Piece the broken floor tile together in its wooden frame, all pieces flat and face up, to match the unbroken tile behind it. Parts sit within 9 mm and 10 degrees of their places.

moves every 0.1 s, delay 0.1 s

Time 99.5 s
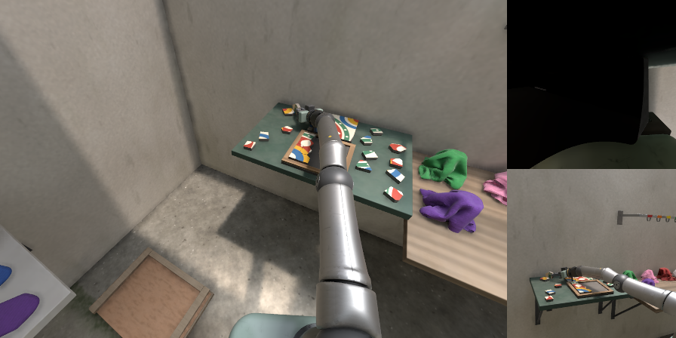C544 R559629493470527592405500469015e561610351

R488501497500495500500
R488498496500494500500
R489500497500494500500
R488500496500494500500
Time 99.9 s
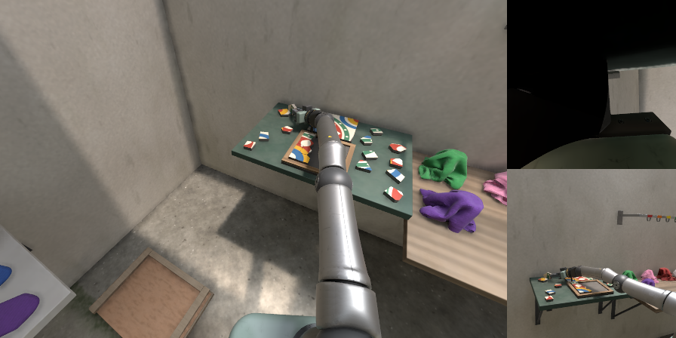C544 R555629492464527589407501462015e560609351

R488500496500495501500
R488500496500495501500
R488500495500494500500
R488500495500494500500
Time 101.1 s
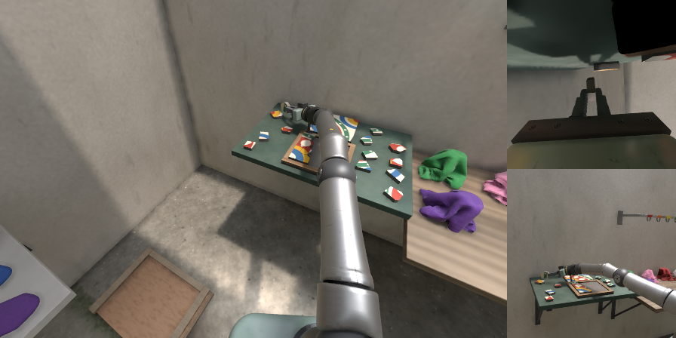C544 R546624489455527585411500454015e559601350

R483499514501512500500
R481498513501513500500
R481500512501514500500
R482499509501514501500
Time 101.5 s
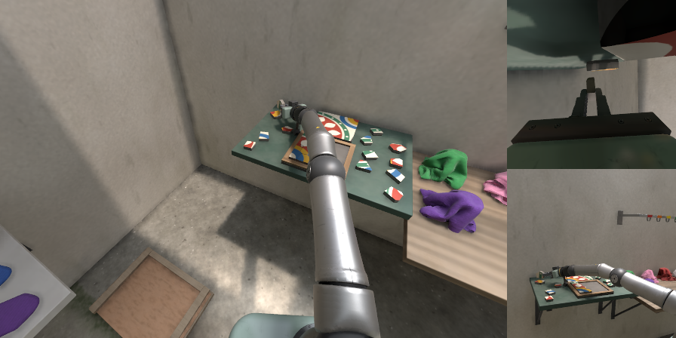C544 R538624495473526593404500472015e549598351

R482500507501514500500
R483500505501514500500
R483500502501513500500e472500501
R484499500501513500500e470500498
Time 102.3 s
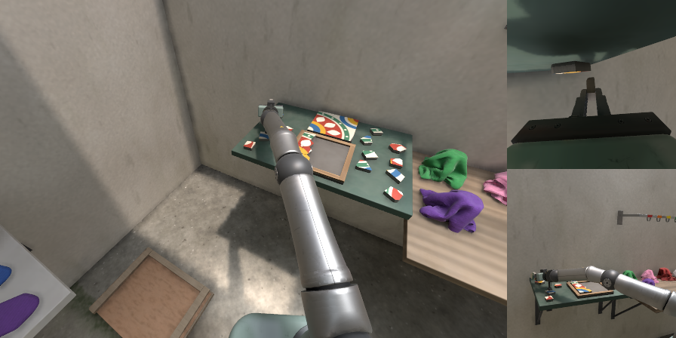C544 R523624494513525596401500513015e528595349

R489501489500510500500
R492501492500507500500
R494500495500504500500
R498500498500502500500
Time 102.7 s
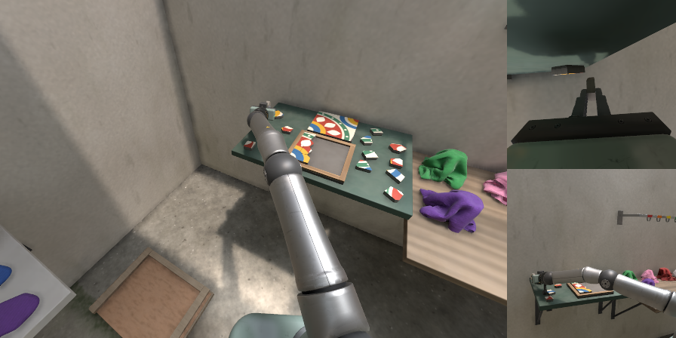C544 R519625490524526594403500525015e522594348

R499499499
hold
hold
R500503502500499500500
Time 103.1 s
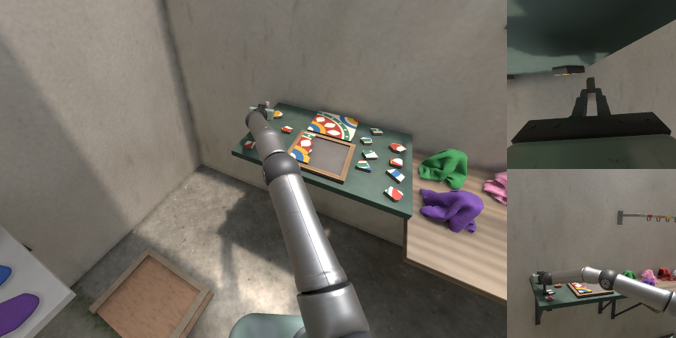C544 R519624490524526593403500525015e522594348

R501506504501498500500
R502510505501496500500
R501512505501495500500
R501510505501496500500
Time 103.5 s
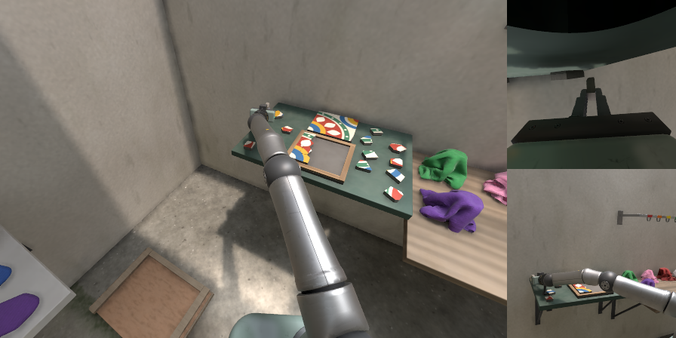C544 R519628492519525595402500520015e523597349

R501506503
R507502499501502500500
R512500495501505500500
R514499492500506500500
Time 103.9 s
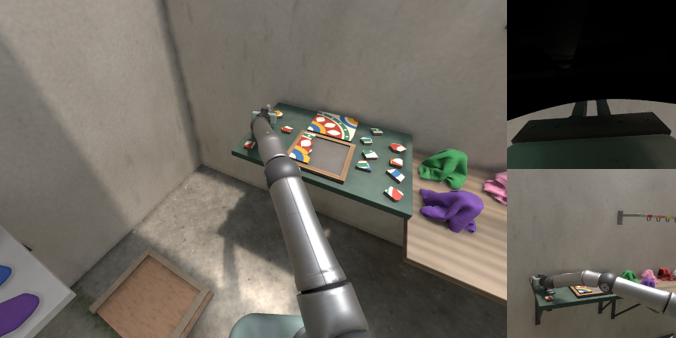C544 R522630492521524595402500522015e522597349

R515500491500507500500
R514500491500508500500
R513500491500508500500
R512499490500508500500
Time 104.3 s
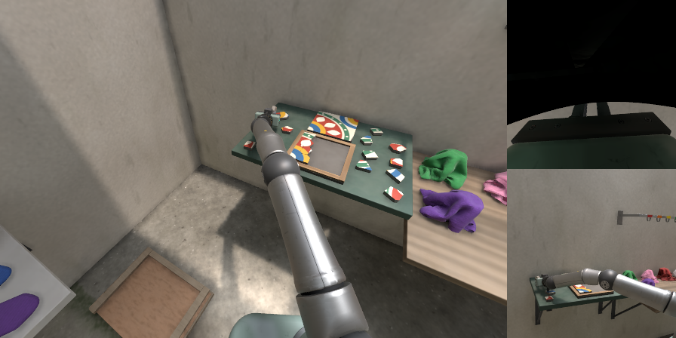C544 R528630488530524592405500531015e521594347

R512500490500508500500
R511500490500508500500
R511500490500509500500
R511499490500509500500
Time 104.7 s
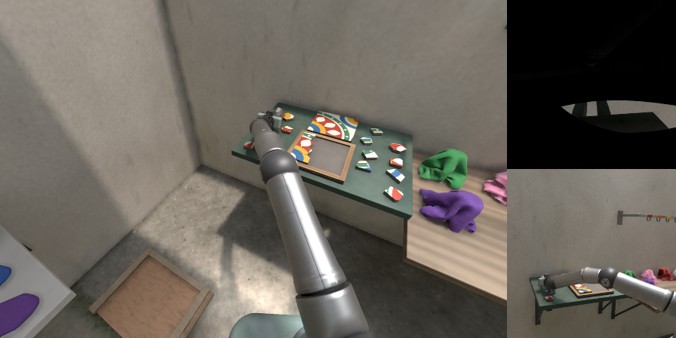C544 R534630484543524587410499545015e519590346

R511500490500509499500
R512500489500510500500
R512501489500510500500
R513500489500509500500
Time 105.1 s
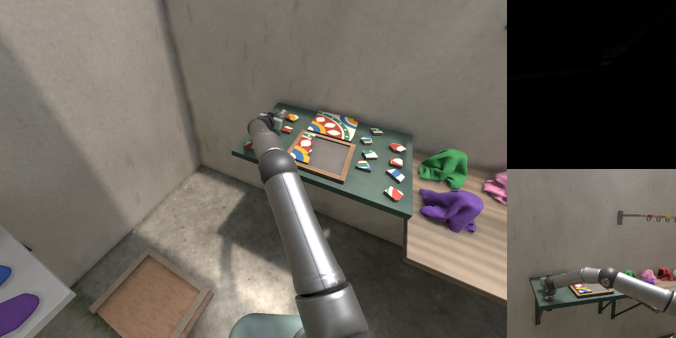C544 R539630479555524580418500557015e519590346

R511499490500508500500
R506497495500505500500
R500496500
R498491502
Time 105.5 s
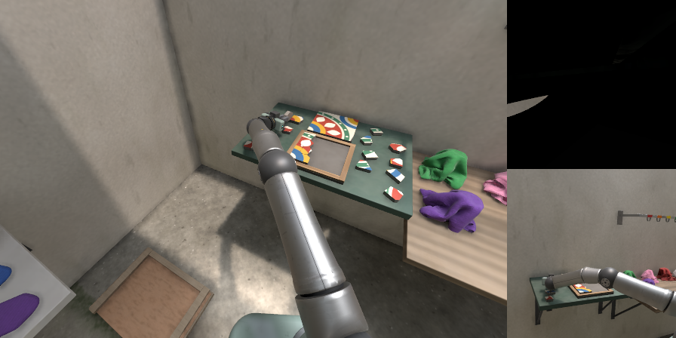C544 R542629476561524575423500563015e519591346

R498486502
R499485501
R500487500
R500492500
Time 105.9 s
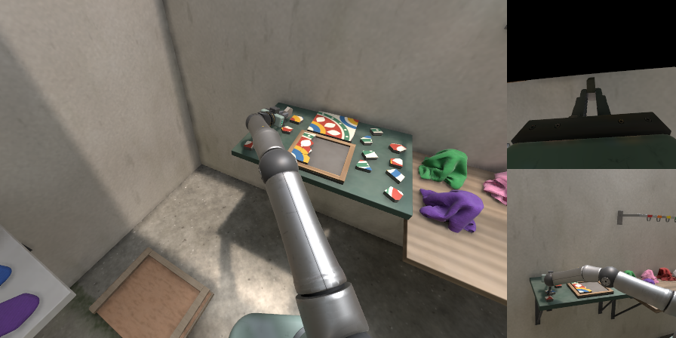C544 R541623477561524575423500563015e519588346

hold
hold
R500499500
R501498500
R504492497502502505500
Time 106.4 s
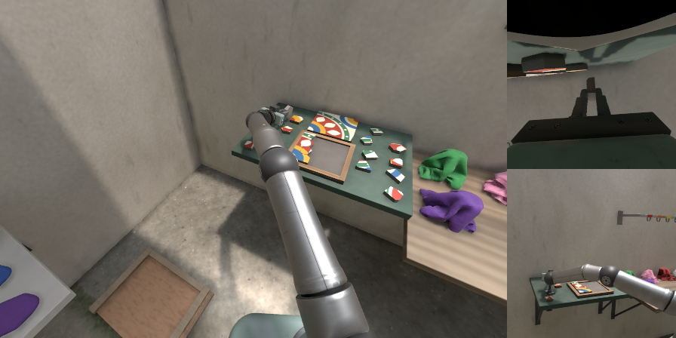C544 R541623477561524575423500563015e519588346

R509487494503504513500
R517484489505507522500
R522485484507510530500
R523488480507513534500
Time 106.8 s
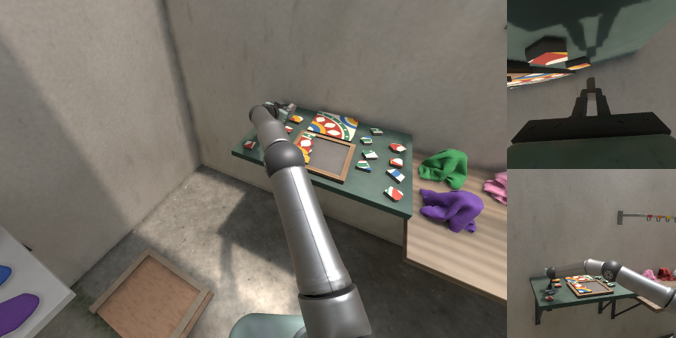C544 R547617473560535572431477569015e525576342

R523491479506515534500
R522494477506517533500
R520495475506519532500
R519496474504521531500
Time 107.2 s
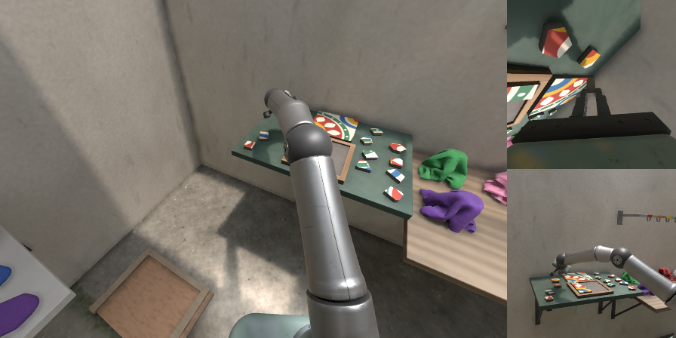C544 R556614465553555564465446576015e534566338

R519497474503523531500
R518497472503524529500
R517498471502525527500e524486489
R515497470500527526500e522489490
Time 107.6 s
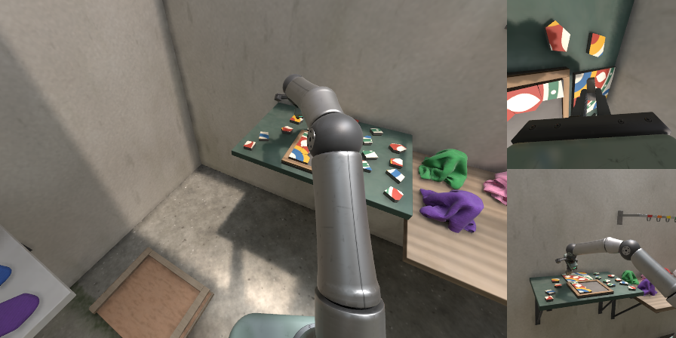C544 R565612451541576550527438573015e546555332

R515497469499528525500
R514496468498529524500
R514497468497530522500
R514498467495532520500
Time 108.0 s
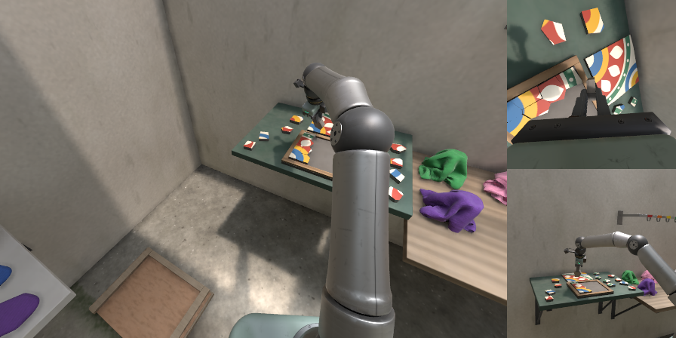C544 R571611437527590533576459551015e554551327

R513498466494532519500
R513501465493533518500
R512502465491533516500
R510505469491529512500
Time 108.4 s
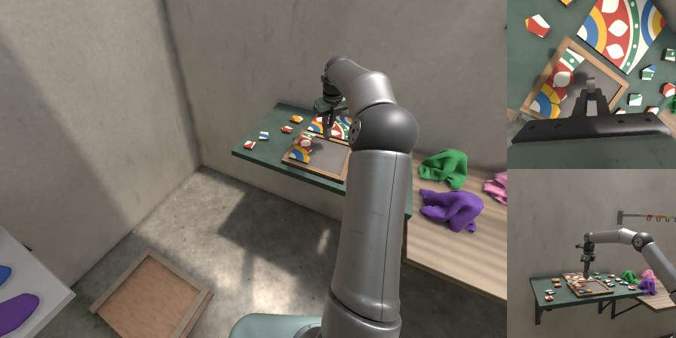C544 R576610424513598517598484514015e558549324

R509508475492524509500
R506510482494518506500
R505509489496511504500
R503505495498505502500
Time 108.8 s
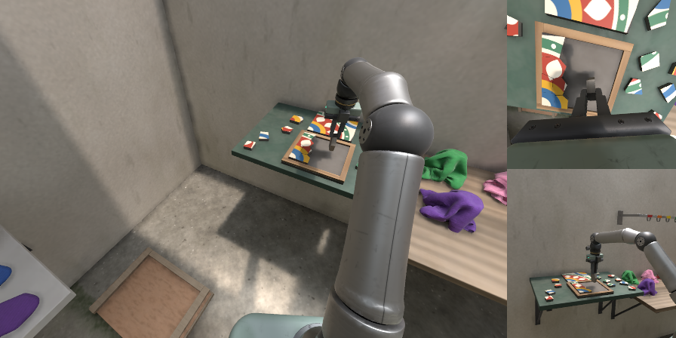C544 R580614412501600502597499475015e562548323

hold
hold
hold
R499505500499500500500
